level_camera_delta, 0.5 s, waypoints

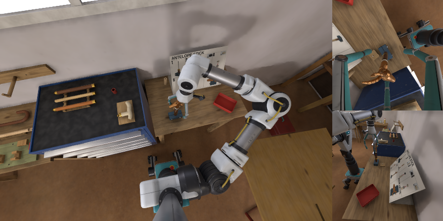R 89 690 285, 1 100 0, -73 0 -69, 110, tips 0 -61 200, 53 31 200, -55 29 200. Base. Camera 1710, 0 93 36, 100 0 0

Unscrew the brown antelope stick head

R478500518500500501501t500500500i500500500m500502500 B500501500
